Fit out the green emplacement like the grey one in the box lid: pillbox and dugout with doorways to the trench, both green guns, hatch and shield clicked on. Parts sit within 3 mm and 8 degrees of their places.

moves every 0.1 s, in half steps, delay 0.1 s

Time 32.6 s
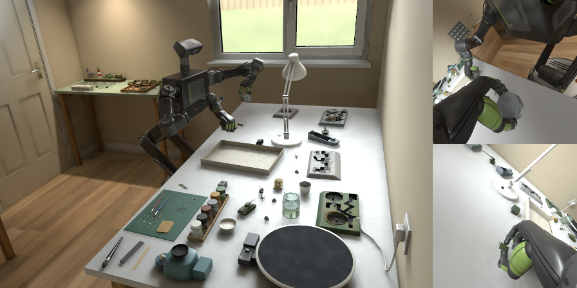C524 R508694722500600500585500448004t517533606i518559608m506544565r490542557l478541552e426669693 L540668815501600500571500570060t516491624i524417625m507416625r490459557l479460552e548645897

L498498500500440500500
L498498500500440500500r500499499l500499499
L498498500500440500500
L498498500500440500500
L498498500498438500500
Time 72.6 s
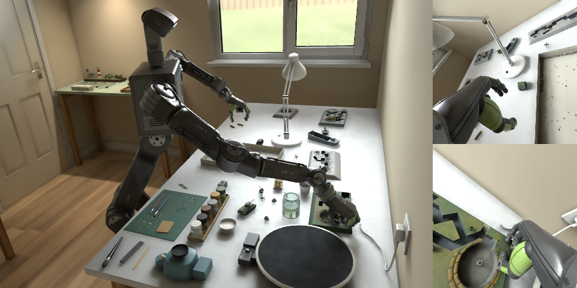C524 R602700503500600502593500464009t517530607i518564608m506543569r490542559l478541554e506627509 L523666698500600500402501480060t515491624i524416625m507416625r490460566l478461559e438586729

R496486497496498497500m500500502r500500502l500500502
R496484499495494495500m500500504r500500503
R496486501495494493500m500500504r500501503e490496478
R496488501495496493500m500500503r500500502l500500502
Rr500500502
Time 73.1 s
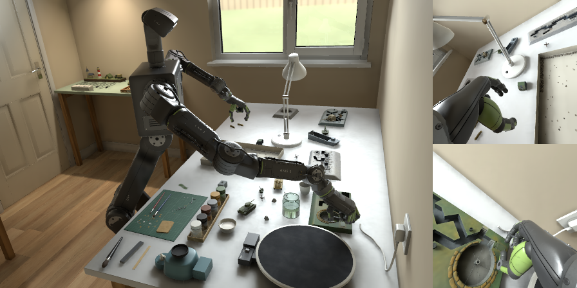C524 R602696503505600499594495467009t517530607i518564608m506543573r490541563l478541557e504627504 L523666698500600500402501480060t515491624i524416625m507416625r490460566l478461559e438586729

Rt501500500
Rr500500502
Rm500500501r500499501l501499501
Rr500499501
hold
Rl500499501
hold
Rt500505500i501495500
R502502498500498500500
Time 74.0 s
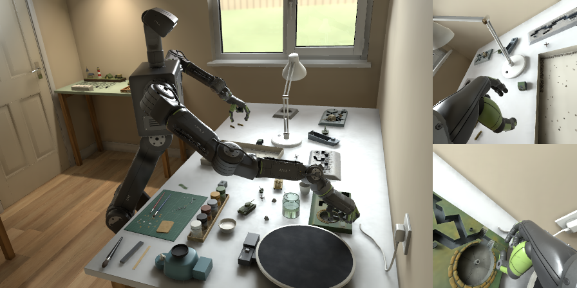C524 R602696503505600498594494467009t518530607i518564608m506543574r490540566l478539560e503627503 L523666698500600500402500480060t515491624i524416625m507416625r490460566l478461559e438586729

R506504499i501495500
R506504501i501495500
R500504498t500501500i500495500
R498504498t500502500i500495500
R498506500t500503500i500495500
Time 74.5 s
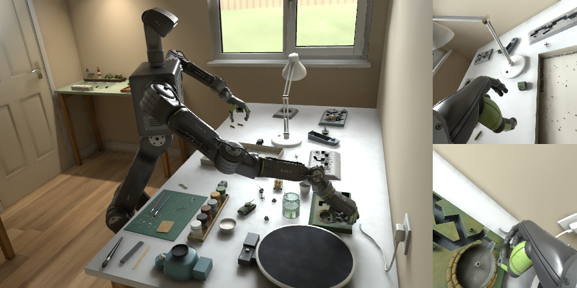C524 R603698503505600498595494468000t518535607i519556608m506543574r490540566l478539560e505627505 L523666698500600500402500480060t515491624i524416625m507416625r490460566l478461559e438586729

R498508502t500503500
R498510500t500503500
R498512498t499504500
R496514497t500504500i500499500
R496518499t500504500
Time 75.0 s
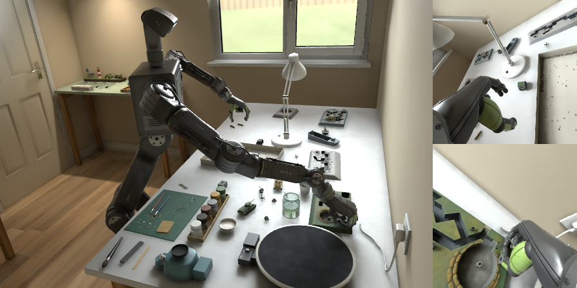C524 R604700504506600498595494468000t517539606i519552608m506543574r490540566l478539560e506628507 L523666698501600500402501480060t515491624i524416625m507416625r490460566l478461559e438586729

R496524499t500501499i500498499
Rt501507496i501493496m500500498r500500498l501501498
Rt502512493i502488493m500500497r500500497
R495512497t503514492i503487492m500500497r500500497l501501497
R495502497m500500497r500500497
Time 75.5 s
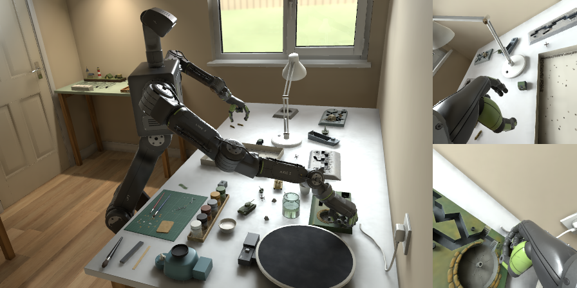C524 R604700504506600498594493468000t517540604i520551606m507543572r490540564l479539558e506628509 L523666698501600500402501480060t515491624i524416625m507416625r490460566l478461559e439586729

R495494497m500500497r500500497l500500498
R495488497m500500497r500500497l500500498
R494486499m500500497r500500497l500500498
R494488499i503487492m500500497r500501497l500501498
R494494499m500500497r500501497l500501498
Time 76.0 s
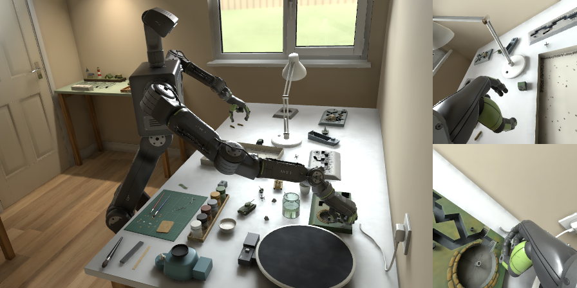C524 R603698503505600498595494468000t517540605i519550606m507543567r490540559l479540554e505628506 L523666698501600500402501480060t515491624i524416625m507416625r490460566l478461559e438586729

Rm500500497l500501498
Rt503515491i503487491m500501498r500501498l500501498
Rm500501498
Ri503488491
Rt502509494i502494495m500500502r500500502l501499501
Rt501497498i500506499m500500504r500499506l501497503
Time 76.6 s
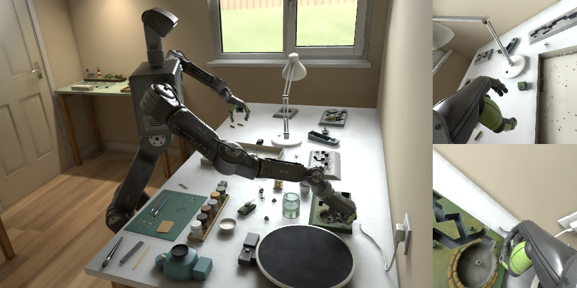C524 R603698503505600498595494468000t517540606i519550607m507544563r490542556l478542551e504628505 L523666698500600500402500480060t515491624i524416625m507416625r490460566l478461559e438586729

R498498498t500489502i498515501m499500507l501498507
Rt500488502i498515502m500500505
Rr500500502l500500504
Rt500497500m500500502r500500502
Ri500500499m500500504r500500502l500500501
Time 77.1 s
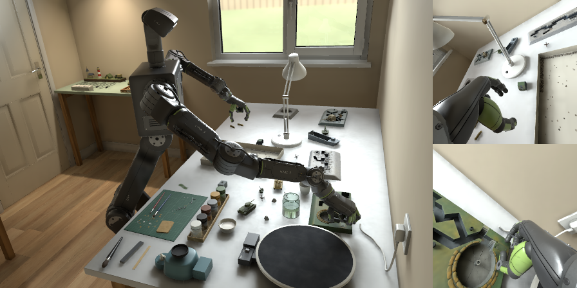C524 R603698503505600498595494468011t517529607i517566608m507544570r490541563l479539558e504627505 L523666698500600500402500480060t515491624i524416625m507416625r490460566l478461559e438586729

Ri500499500r500500502l500500501
R498502500t500501500r500500502
R498504500
R498506500i500499500
R498508500
